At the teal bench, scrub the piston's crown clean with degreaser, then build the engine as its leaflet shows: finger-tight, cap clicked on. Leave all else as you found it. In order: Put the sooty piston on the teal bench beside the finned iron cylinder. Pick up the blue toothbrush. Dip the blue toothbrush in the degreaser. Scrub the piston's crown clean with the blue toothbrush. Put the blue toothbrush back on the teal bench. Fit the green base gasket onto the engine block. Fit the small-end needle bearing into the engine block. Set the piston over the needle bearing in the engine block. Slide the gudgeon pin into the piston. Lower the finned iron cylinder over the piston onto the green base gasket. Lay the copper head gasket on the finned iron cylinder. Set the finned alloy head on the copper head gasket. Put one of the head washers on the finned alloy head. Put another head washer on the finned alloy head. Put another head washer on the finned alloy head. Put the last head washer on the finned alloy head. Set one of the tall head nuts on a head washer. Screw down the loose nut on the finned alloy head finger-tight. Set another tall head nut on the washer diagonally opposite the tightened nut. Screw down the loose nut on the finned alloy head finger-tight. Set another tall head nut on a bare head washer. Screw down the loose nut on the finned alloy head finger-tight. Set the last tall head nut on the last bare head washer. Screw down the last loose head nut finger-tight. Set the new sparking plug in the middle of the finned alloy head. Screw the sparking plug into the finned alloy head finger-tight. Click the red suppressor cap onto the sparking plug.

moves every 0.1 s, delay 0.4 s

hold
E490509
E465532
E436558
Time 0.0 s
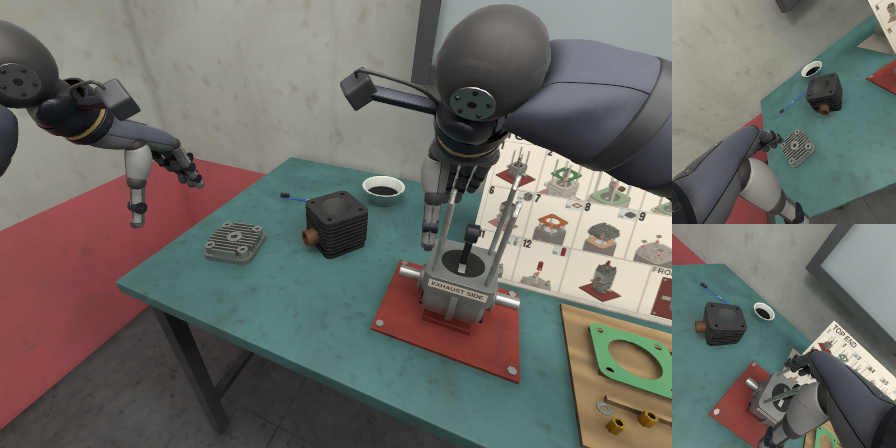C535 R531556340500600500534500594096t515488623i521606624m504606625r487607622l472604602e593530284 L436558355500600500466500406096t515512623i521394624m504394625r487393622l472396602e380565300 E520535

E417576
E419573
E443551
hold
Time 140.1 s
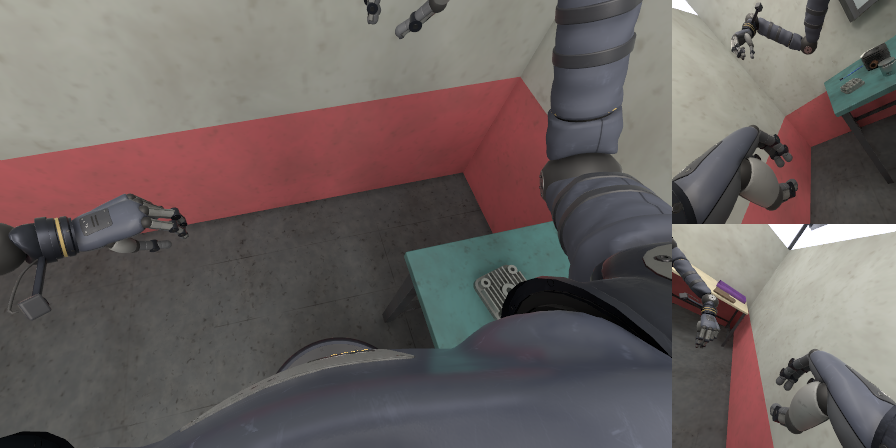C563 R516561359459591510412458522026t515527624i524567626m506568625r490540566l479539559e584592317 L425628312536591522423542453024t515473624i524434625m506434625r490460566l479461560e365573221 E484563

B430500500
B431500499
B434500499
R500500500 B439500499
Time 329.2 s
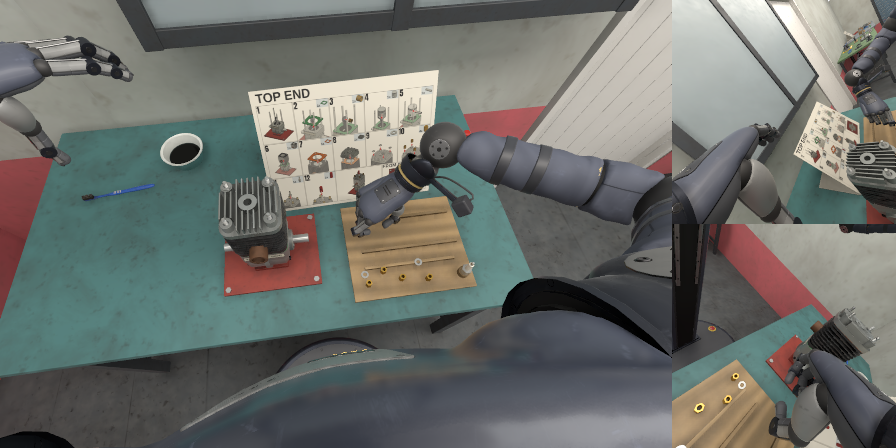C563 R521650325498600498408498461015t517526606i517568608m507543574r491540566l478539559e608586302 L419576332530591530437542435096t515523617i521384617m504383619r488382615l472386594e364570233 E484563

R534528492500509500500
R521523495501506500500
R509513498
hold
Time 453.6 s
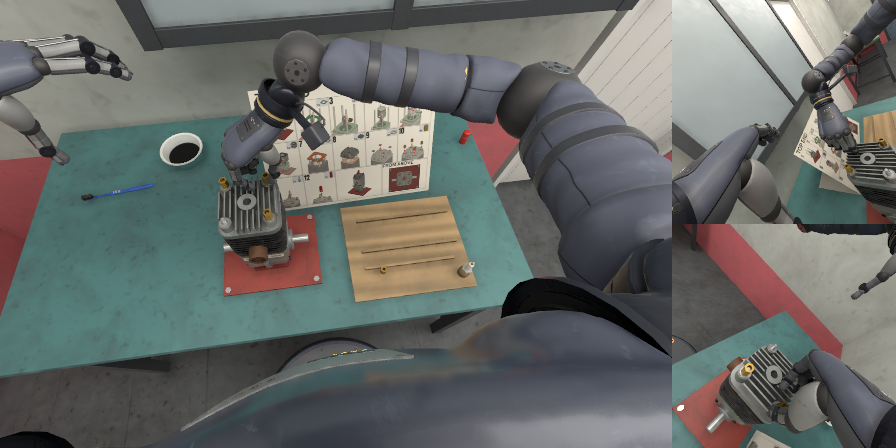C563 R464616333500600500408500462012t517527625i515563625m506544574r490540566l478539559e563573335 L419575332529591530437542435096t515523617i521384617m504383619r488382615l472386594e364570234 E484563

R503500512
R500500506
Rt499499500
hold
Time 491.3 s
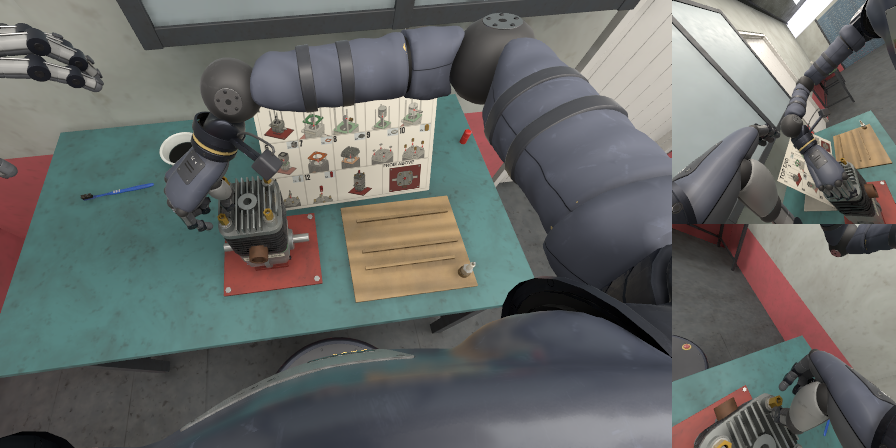C563 R449616314500600501421500439012t511526625i515562625m507543574r490540566l479539559e545561338 L425560313536590522422543454096t515523617i521384617m504383619r488382615l472386594e362564228 E484563

R516500516t500505499
R518500521t498498500
R508500514t497496501
R499500505t498496501
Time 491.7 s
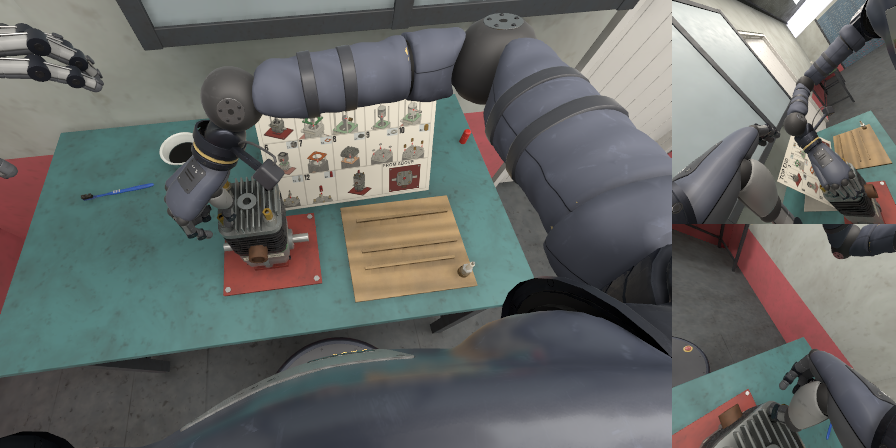C563 R449616311500600500421500439009t518530625i515564625m507543574r490540566l479539559e544561339 L425560313536590522422543454096t515523617i521384617m504383619r488382615l472386594e362564228 E484563

Ri500495499
R498501503i500494499
Ri500494499
Ri500494499
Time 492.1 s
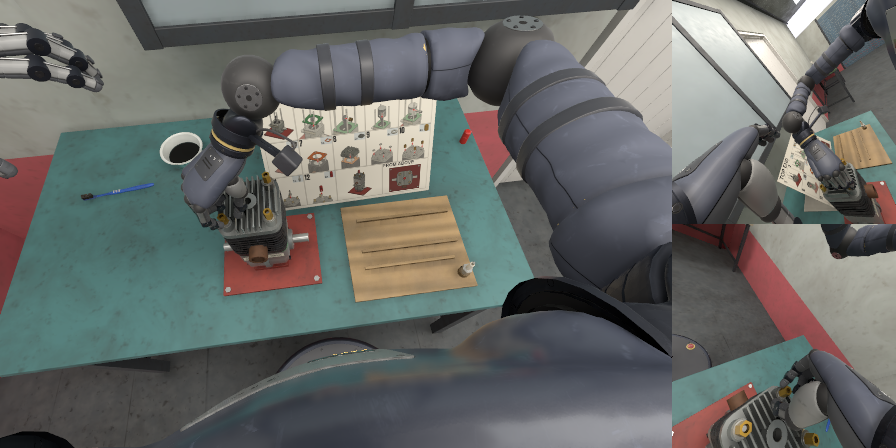C563 R454616316499600500421499439009t516532624i515568626m507543574r490540566l479539559e550562339 L425560313536590522422543454096t515523617i521384617m504383619r488382615l472386594e362564228 E484563

R500500503i500493499
R498500506i501492499
R497500509i501491498
R499500511i501490498
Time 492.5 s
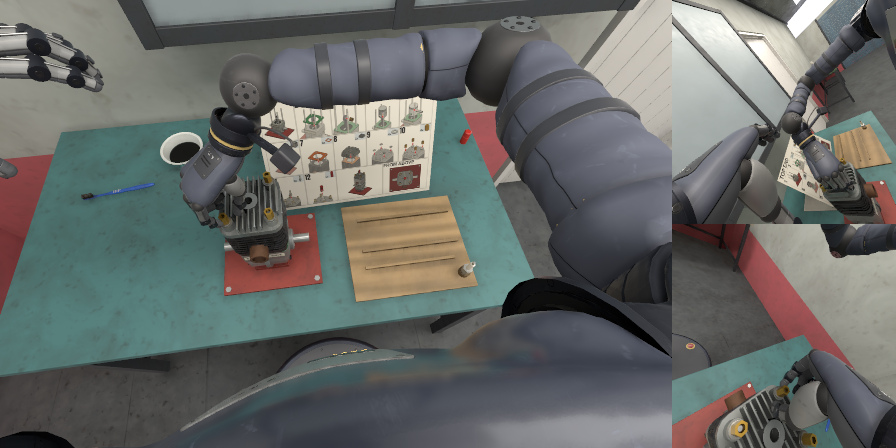C563 R454616317500600500421500438010t515530625i515567626m507543574r490540566l479539559e550562339 L425560313536590522422543454096t515523617i521384617m504383619r488382615l472386594e363564228 E484563

R501501511
R503501509i501489498
R497500499i501491497
R484499484e482495500
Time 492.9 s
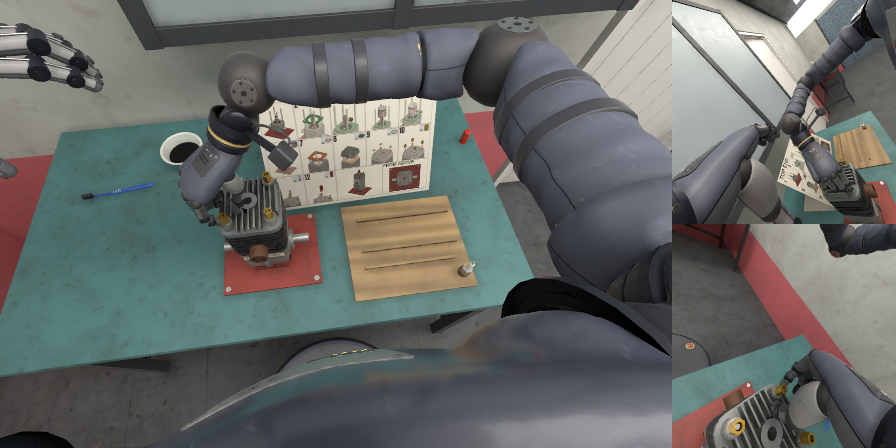C563 R453616318500600500421500438010t515530625i515568626m507543574r490540566l479539559e549562339 L425560313536590522422543454096t515523617i521384617m504383619r488382615l472386594e363564229 E484563

R482500478
R492500484i499502501
R503500492i499506502
R507500493t502504499i499506502
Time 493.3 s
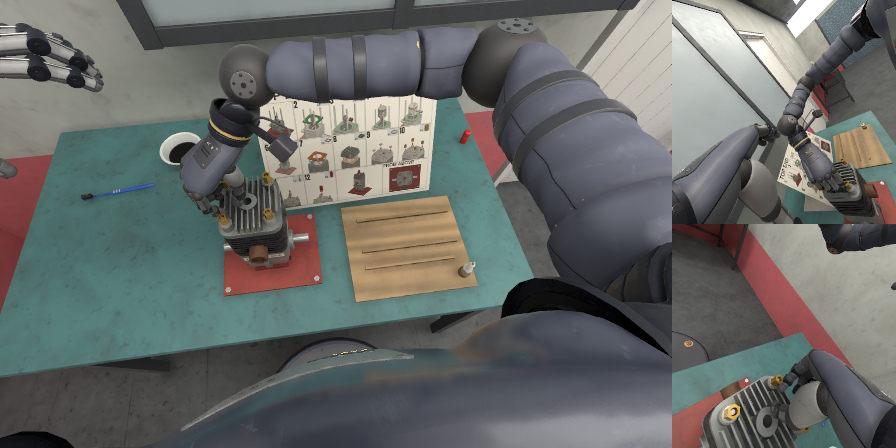C563 R452616321499600500421500439006t515530625i516558625m507543574r490540566l479539559e548562338 L425560313536590522422543454096t515523617i521384617m504383619r488382615l472386594e362564228 E484563

R505500491t504505499i499505501
R502500489t505505499
R499500489t506507499
R497500490t505509498
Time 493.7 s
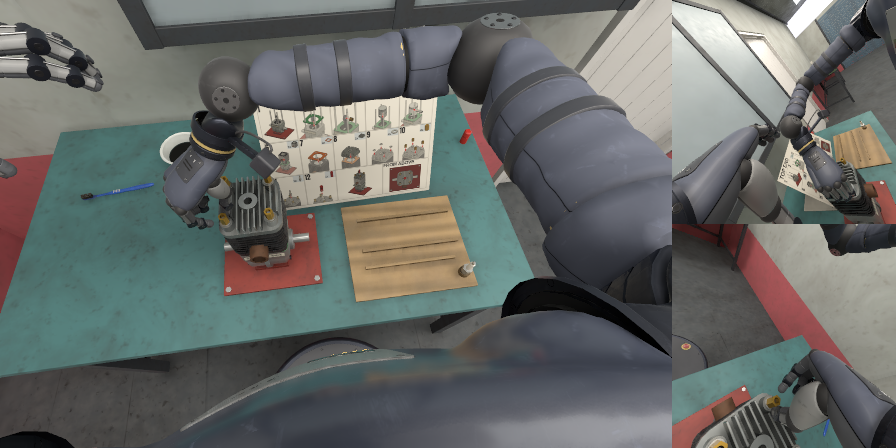C563 R448616315500600501421500439010t512526625i516559624m507543574r490540566l479539559e544561339 L425560313537590522422543454096t515523617i521384617m504383619r488382615l472386594e363564228 E484563

R500499495t502510498
R507500503t499504499
R508500510t498498501
R504500514t498496501
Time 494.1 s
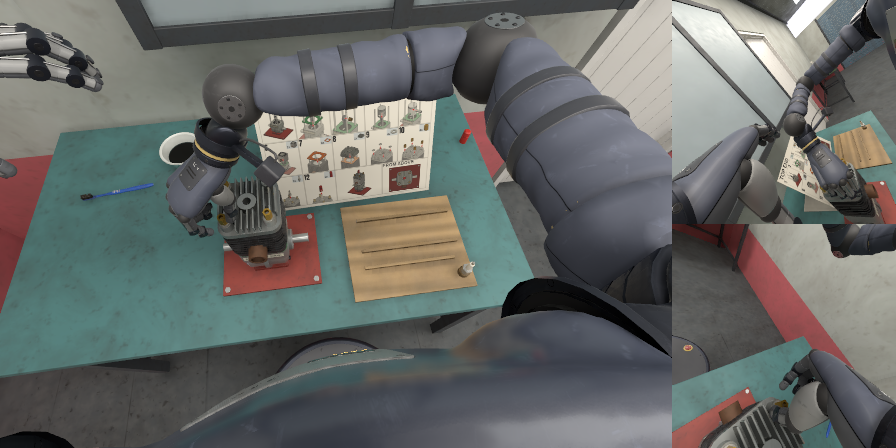C563 R449616312500600500421500439014t516525625i515563625m507543574r490540566l479539559e545561339 L425560313536590522422543454096t515523617i521384617m504383619r488382615l472386594e362564228 E484563

R500500513t498497501
hold
R499500501t499499500
hold
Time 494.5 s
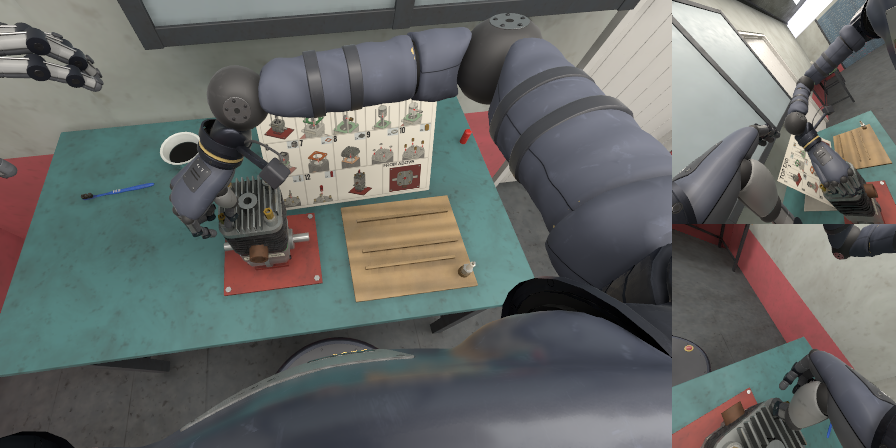C563 R451616312500600500421500439005t517533624i515564625m507543574r490540566l479539559e547561339 L425560313536590522422543454096t515523617i521384617m504383619r488382615l472386594e362564228 E484563

hold
R500500500500496500500
R500500500500492500500
R499499500500485500500
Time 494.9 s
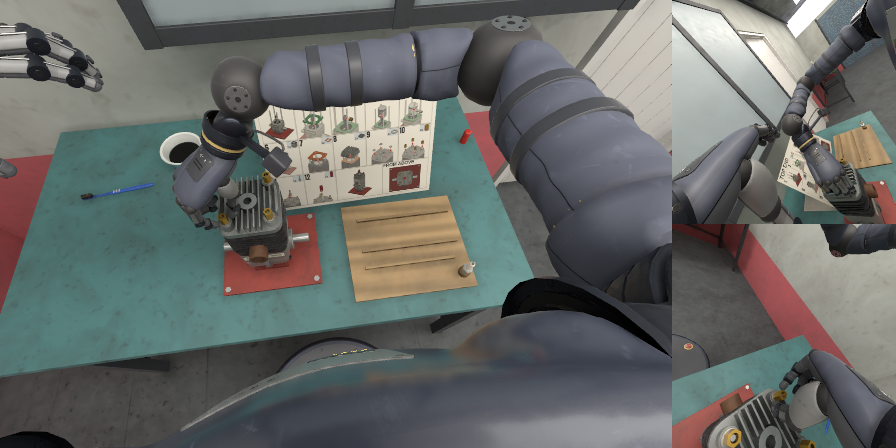C563 R451616316500600500421500439008t515530625i515564625m507543574r490540566l479539559e547561339 L425560313536590522422543454096t515523617i521384617m504383619r488382615l472386594e363564228 E484563

R500499500500478500500
R500499500500473500500e478501497
R500499500500472499500
R500499500500475499500
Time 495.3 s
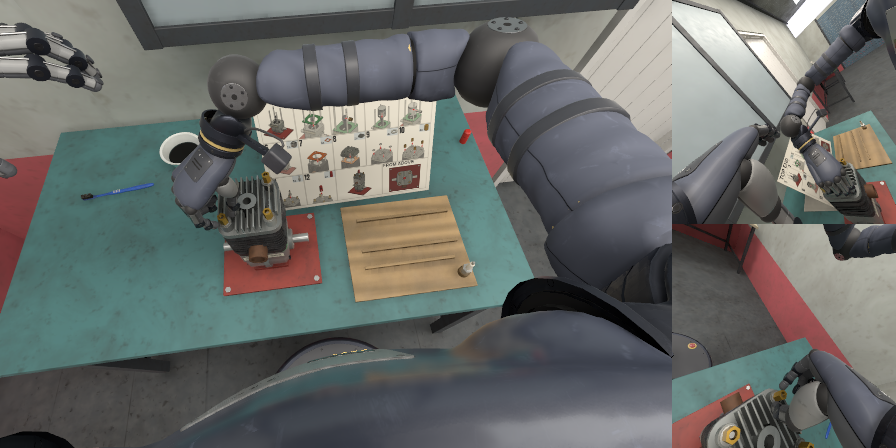C563 R451616316500600500425500434009t515529624i515564625m507543574r490540566l479539559e546562339 L425560313536590522422543454096t515523617i521384617m504383619r488382615l472386594e362564228 E484563

R500500499500481500500
R500500500500490500500
hold
hold
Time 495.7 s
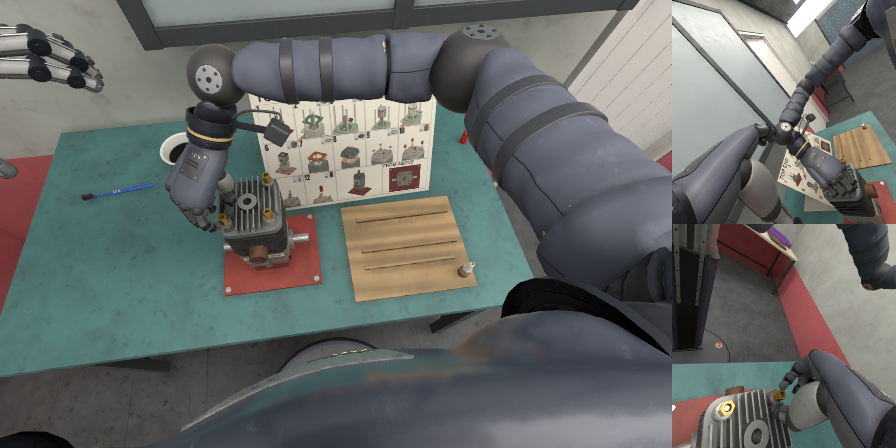C563 R451616316500600500453500412009t515529624i515564625m507543574r490540566l479539559e537563337 L425561313536590522422543454096t515523617i521384617m504383619r488382615l472386594e362564228 E484563

hold
Rt500504500i500496500
Rt500505500i501495500
Rt500505500i501495500
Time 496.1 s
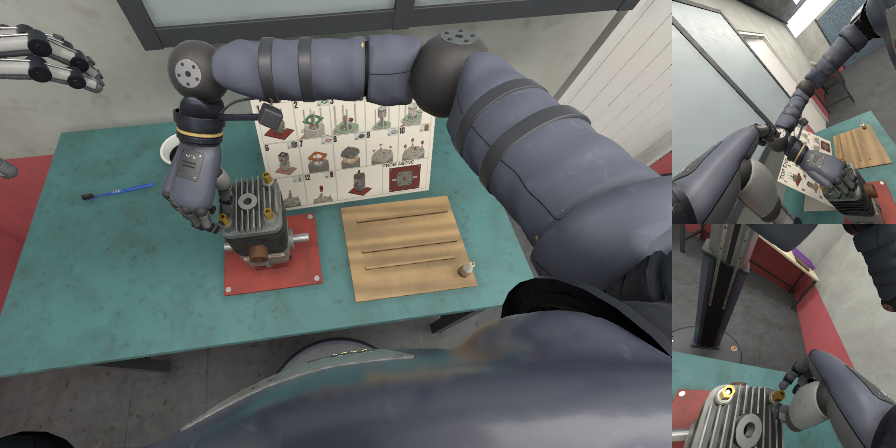C563 R451616316500600500470500405009t515529624i515564625m507543574r490540566l479539559e533564336 L425561313536590522422543454096t515523617i521384617m504383619r488382615l472386594e363564228 E484563

Rt500505500i501495500
Rt500501500i500499500
Rt501512496i501488496m500500498r500500499l500500499
Rt503523491i504478490m500500497r500500497l500500497
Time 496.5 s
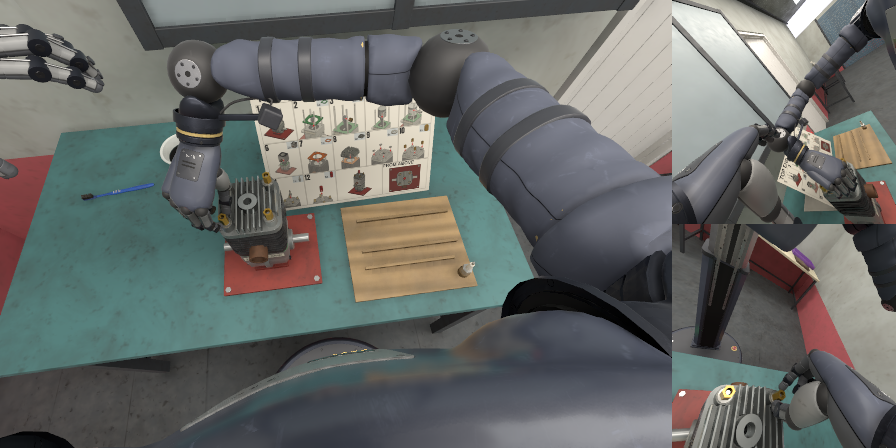C563 R451616316500600500470500405005t515532624i515561626m507543574r490540566l479539559e533564336 L425561313536590522422543454096t515523617i521384617m504383619r488382615l472386594e362564228 E484563

Rt504530486i506471485m500500497
Rm500500497r500500497l501500498
Rt504530486i506471485m500500497r500500497l501501498
R500499500500502500500m500500497l501501498
R500500500500515500500m500500497r500500497l500500498
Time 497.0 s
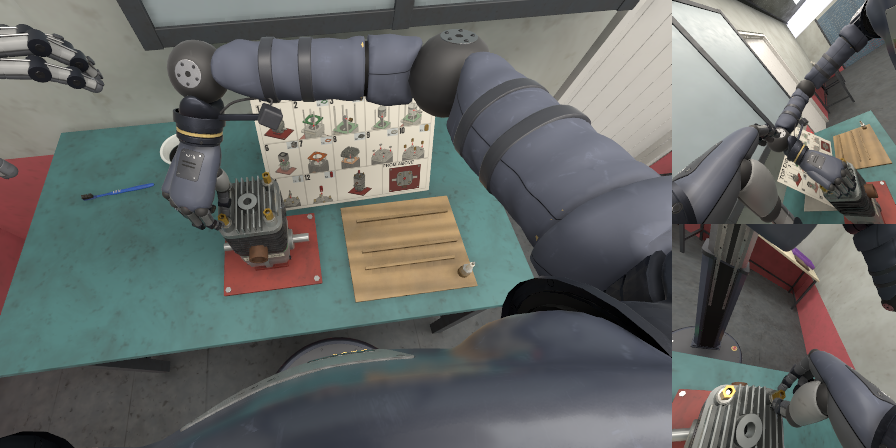C563 R451616316500600500470500405000t515535624i516557625m507544572r490540564l479540557e533564336 L425561313536590522422543454096t515523617i521384617m504383619r488382615l472386594e362564228 E484563

R500500500500530500500m500500497l500500498e526496506
R500499500500537500500m500500497r500501497l500500498
R500499500500537500500
R500500500501537501500m500500497r500501498l500501498
R500500501501538500500
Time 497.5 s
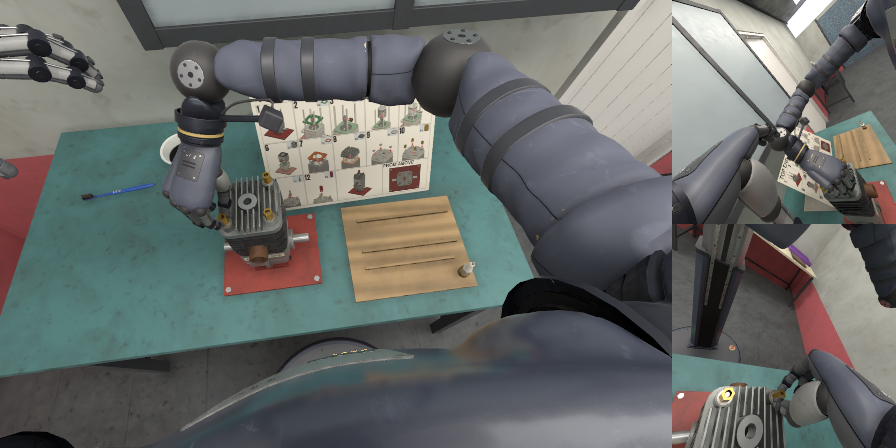C563 R451616316500600500461500408000t515536624i516557625m507544568r490540561l479540554e535564337 L425561313536590522422543454096t515523617i521384617m504383619r488382615l472386594e363564228 E484563

R500500501500538500500
R500500501500538500500t509529486m500501499r499501499
R500500501500538500500
R500499501500536501500t513529487r500501499
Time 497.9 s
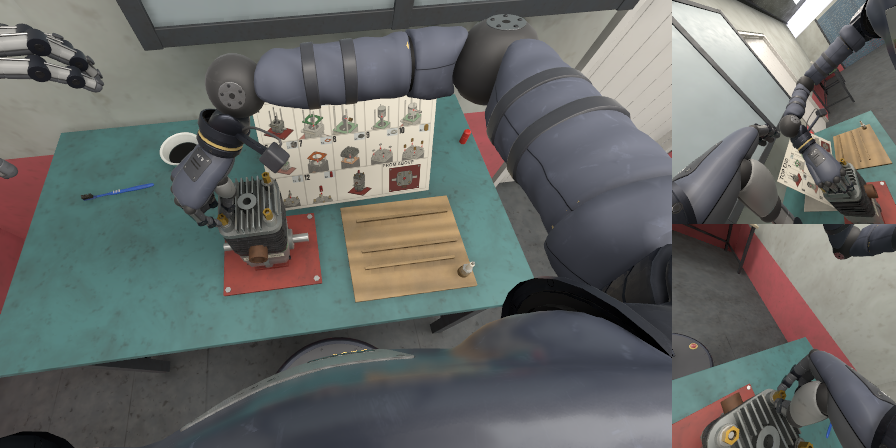C563 R451616316500600501419501441000t512536624i516557625m507544565r490541558l479541552e547560339 L425560313536590522422543454096t515523617i521384617m504383619r488382615l472386594e362564228 E484563

R500499502500523501500
R500499502500509500500t515530487i505473486r500501499
hold
Rt517530486
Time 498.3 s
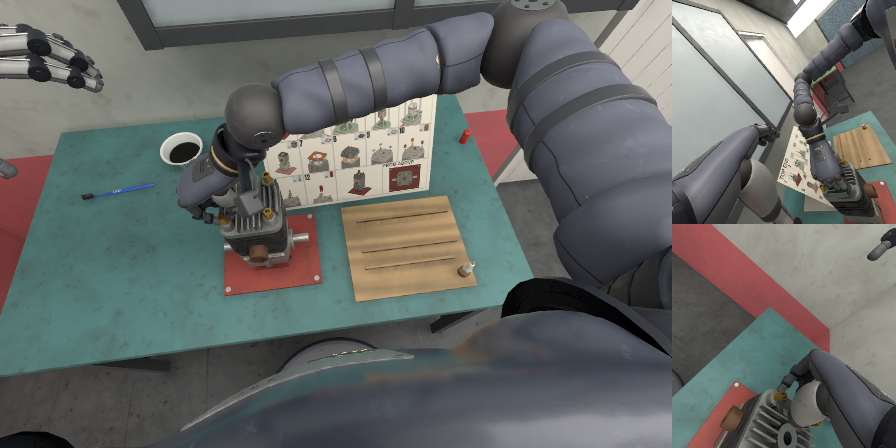C563 R451616316501600500400501492000t508536623i517556625m507545563r490542556l478541551e551556340 L425560313536590522422543454096t515523617i521384617m504383619r488382615l472386594e362564228 E484563

Rt513523491i503479491
Rt505508498i501493498
R501499502500501500500t500499500i500501500
Rt499498500i499502500
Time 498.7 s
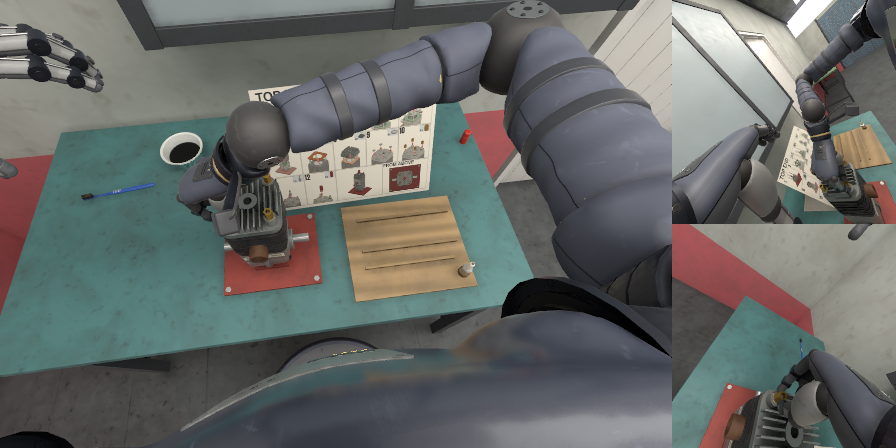C563 R451616316500600500401500513000t508536623i517556625m507545563r490543556l478541551e551558340 L425560313536590522422543454096t515523617i521384617m504383619r488382615l472386594e362564228 E484563

Rt500497500i499503500
Rt500496499i499503499
Rt504493500i499507499m500498503r500498504l500500503
Rt505495501i498507500m500497505r500499503l500499503
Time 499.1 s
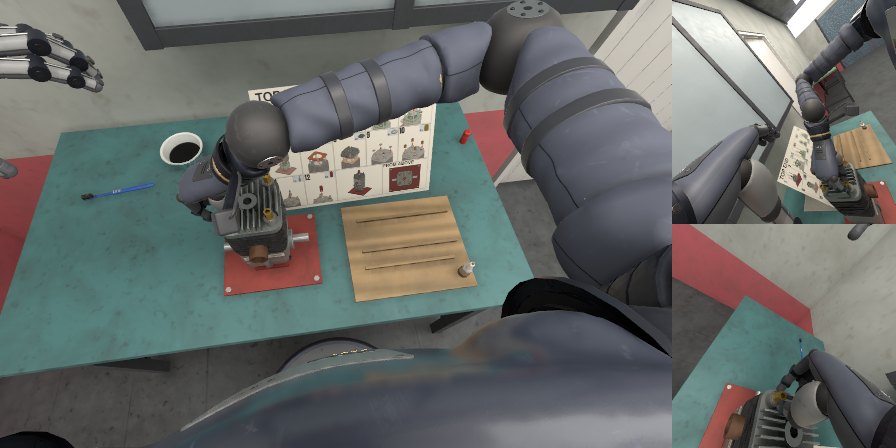C563 R451616316500600500401500513001t508535624i518557626m507545563r490543556l478541551e551558340 L425560313536590522422543454096t515523617i521384617m504383619r488382615l472386594e362564228 E484563

R500500499t506497501i499504500m500499507r500499506l501498506
Rm499500506r500499504
Rm499502505l500500503
Rm500501504r500500502l500500502
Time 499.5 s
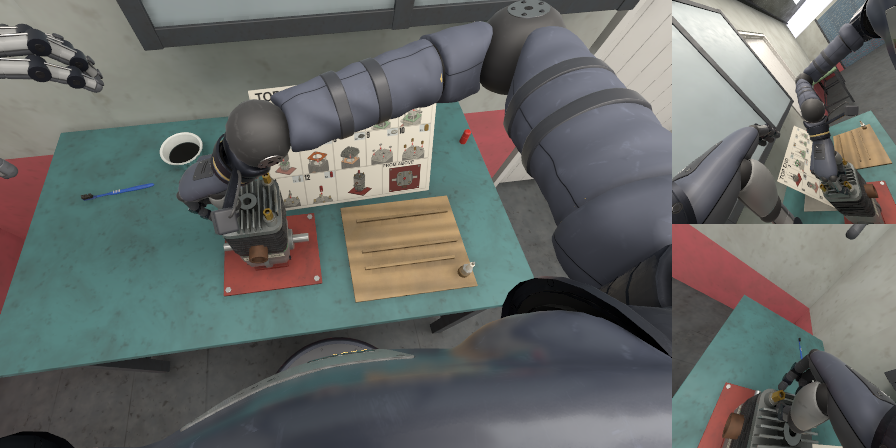C563 R451616316500600500401500514008t508530623i516562625m507544564r490542557l478541552e551558339 L425560313536590522422543454096t515523617i521384617m504383619r488382615l472386594e362564228 E484563

Rt501500500r500500502l500500502
Rr500500502
Rr500500502
R500499500
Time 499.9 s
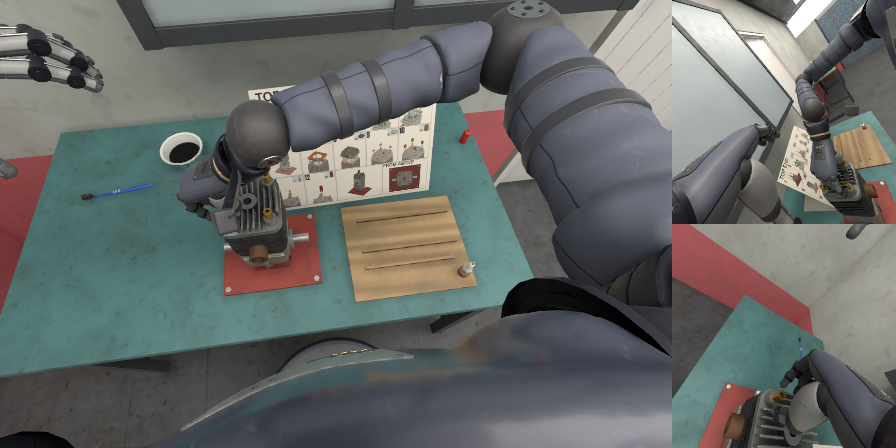C563 R451616316500600500401500513013t514527624i515567625m506543571r490540563l479539557e551558340 L425560313536590522422543454096t515523617i521384617m504383619r488382615l472386594e362564228 E484563

R500495500e500493501
R500490500
R500482499
R500476499
R500478500
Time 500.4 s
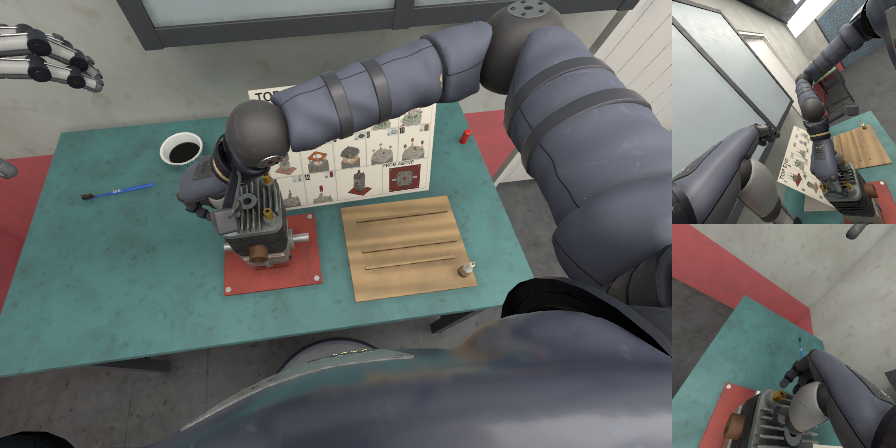C563 R451615316500600500401500513013t515527624i515567625m507544574r490540566l479539559e551558340 L425560313536590522422543454096t515523617i521384617m504383619r488382615l472386594e362564228 E484563

R501486500
R501493500
hold
hold
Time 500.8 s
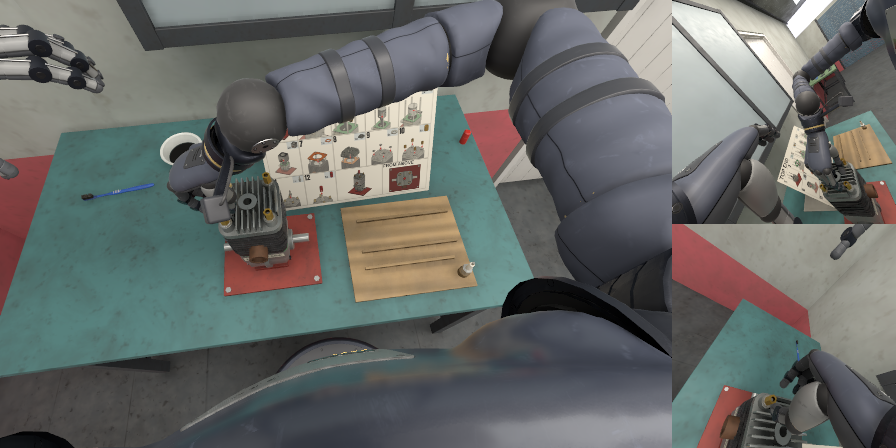C563 R451607316500600500401500513013t515527624i515567625m507544574r490540566l479539559e550553340 L425561313536590522422543454096t515523617i521384617m504383619r488382615l472386594e362564228 E484563

hold
Rt500499501i500502501m499500501
Rt500491502i500511503m499501512
Rt500477502i502521502m498513534
Rt500468499i505529499m498544547
Rt500471497i504526497m499557536
Ri506517497m502546515
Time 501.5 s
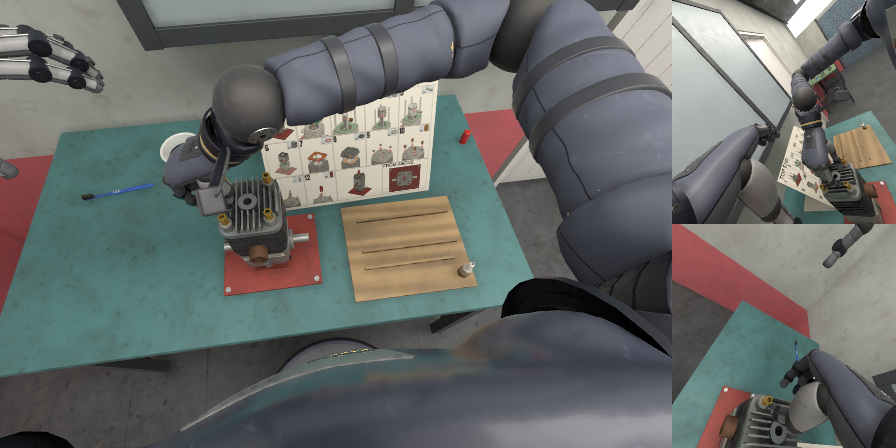C563 R451605316500600500401500513013t515527624i515567625m506544574r490540566l479539559e551551340 L425561313536590522422543454096t515523617i521384617m504383619r488382615l472386594e362564228 E484563

Rm502524501
hold
hold
R507498504500497500500t500511501i500492501m500491500
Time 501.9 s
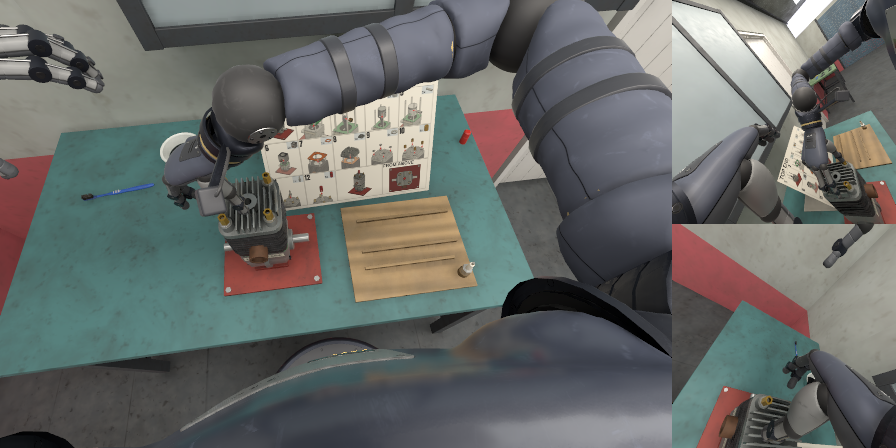C563 R451605316500600500401500513080t515495625i519599626m504582624r490540566l479539559e551551340 L425561313536590522422543454096t515523617i521384617m504383619r488382615l472386594e362564228 E484563

R516496510500493500500i500488501m500488500
R531492517500488500500t500514501i500490500m500488500
R543489523500483500500t500512500i501495498m500488500
R550488527500480500500t500512500i501492499m500488500
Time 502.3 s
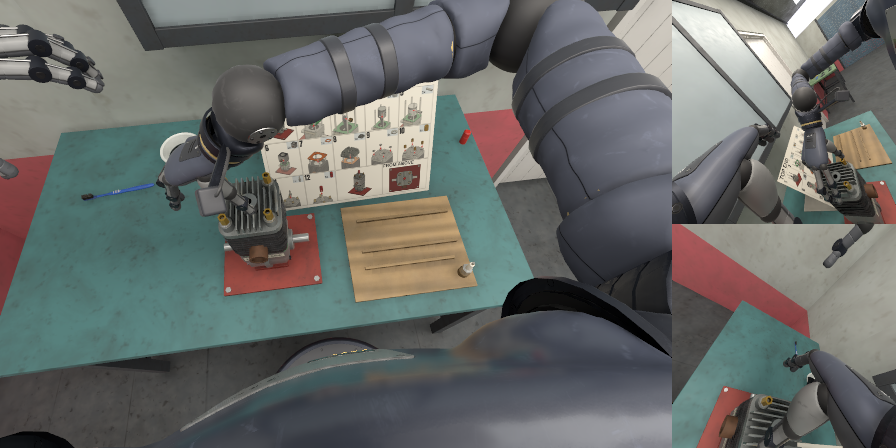C563 R451605316500600500401500513096t515488623i523605624m506606625r490540566l479539559e551551340 L425561313536590522422543454096t515523617i521384617m504383619r488382615l472386594e362564228 E484563

R552489528500479500500t500512500i500489500m500488500
R552493525500478500500t500511500i500487500m500488500
R552500521499478500500t500510500i500488500m500488500e538505485
R552511514499478499500t500507500i500490500m501495500
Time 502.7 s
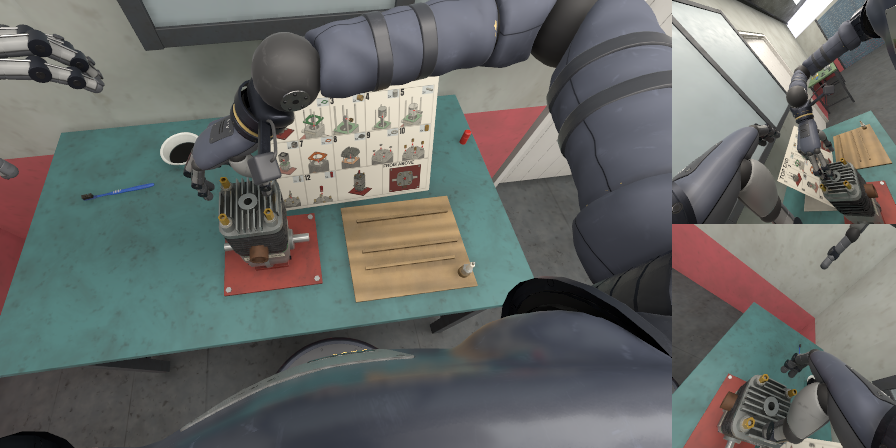C563 R463602322500600500400500497072t515504625i523592626m506591625r490540566l479539559e565548339 L425561313537590522422543454096t515523617i521384617m504383619r488382615l472386594e363564228 E484563

R552521508500478499500t500502500i500495500m501496500
R552529502500478499500t500499500i500499500m500499500
R552532500499478499500t501507499i499496500m500494499r500500499l500500499
R552533499499478499500t500502500i500499500m500499500r500500501l500499500e523510483
